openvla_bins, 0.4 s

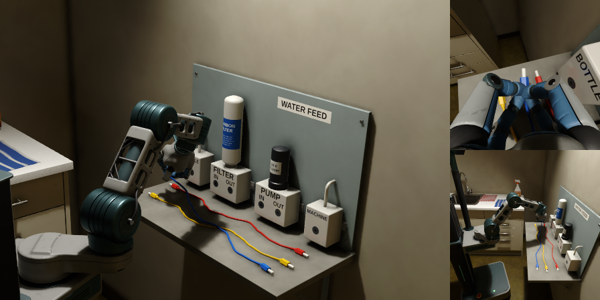R -186 76 2004, -33 51 79, 86 51 3, 3, tips 0 -10 151, 4 0 147, 0 11 153, -11 0 153. Base. Camera 1698, 4 -94 -34

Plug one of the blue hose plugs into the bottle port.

129 68 104 123 199 153 0 128 128 128 128 128 128 128 128 128 128 128 128 128 128 128
